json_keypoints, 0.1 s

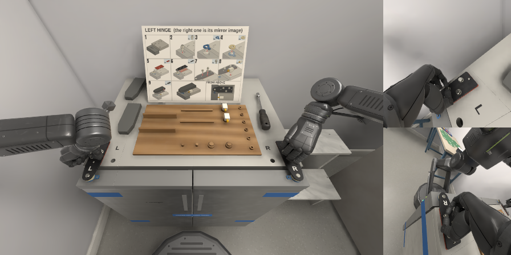R 390 -336 5, -3 3 -100, -81 58 5, 1, tips 17 33 106, 19 56 108, 6 43 74, -10 40 66, -21 39 60. L 389 335 5, 1 4 -100, -9 -99 -4, 1, tips 17 -33 106, 19 -55 108, 6 -44 74, -10 -41 66, -21 -39 60. Base. Head 0 43. Camera 129 -1 466, 65 0 -76, 0 -100 0
{"right": {"points": [394.5, -340.0, 125.4, 399.0, -342.5, 5.0, 381.7, -330.3, 6.0], "thumb": [17.4, 33.2, 106.2], "index": [18.8, 55.6, 108.3], "middle": [6.4, 43.3, 74.0], "ring": [-9.8, 39.9, 65.8], "little": [-21.4, 38.8, 59.9]}, "left": {"points": [386.9, 330.4, 125.1, 387.6, 324.7, 4.7, 389.6, 345.8, 5.6], "thumb": [17.0, -33.0, 106.3], "index": [19.1, -55.0, 108.0], "middle": [6.5, -43.5, 74.1], "ring": [-9.6, -40.5, 65.8], "little": [-21.4, -39.3, 59.7]}, "base": [0.0, 0.0, 0.000], "head": [0.001, 0.751]}

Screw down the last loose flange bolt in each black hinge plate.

{"right": {"points": [395.5, -337.9, 124.3, 399.9, -340.1, 4.0, 381.2, -332.8, 4.8], "thumb": [18.4, 37.2, 104.2], "index": [19.9, 52.5, 105.3], "middle": [6.4, 43.3, 72.0], "ring": [-9.8, 40.9, 63.8], "little": [-21.4, 39.8, 57.9]}, "left": {"points": [389.3, 330.5, 123.8, 390.1, 325.7, 3.5, 387.1, 345.4, 4.3], "thumb": [18.0, -36.0, 105.3], "index": [19.1, -53.0, 107.0], "middle": [6.5, -43.5, 73.1], "ring": [-9.6, -40.3, 65.4], "little": [-20.8, -39.3, 58.9]}, "base": [0.0, 0.1, 0.000]}
